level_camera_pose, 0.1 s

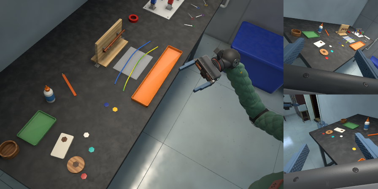R 280 778 630, -87 16 -48, -49 -12 86, 100. L -137 793 4, -20 7 98, 96 -19 21, 110. Camera 1054, 9 82 57, 99 -11 0
R570695408413516452451488586100 L466698251480507598596481521110

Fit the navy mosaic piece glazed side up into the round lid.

R560701408414525455451489587093
